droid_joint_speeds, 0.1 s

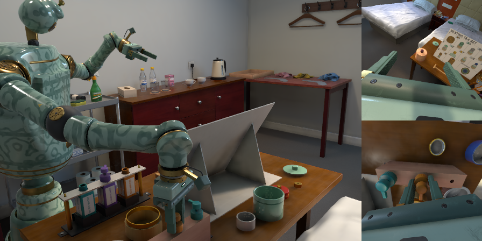R joints 73 37 -38 30 84 -110 -133, 584 -516 98, -1 0 -100, -47 -88 0, 31. L joints 0 76 41 136 95 -73 -134, 458 350 430, 88 -26 -40, -28 -96 0, 110. Torso joints 317. Base. Camera 615 -1174 534, -1 96 -27, 100 0 -4

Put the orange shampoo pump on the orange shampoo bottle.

[0.04, 0.13, 0.10, 0.36, 0.22, -0.48, 0.37, 0.76, 0.00, 0.00, 0.00, 0.00, 0.00, 0.00, 0.00, 0.00, 0.000, 0.000, 0.000, 0.00]
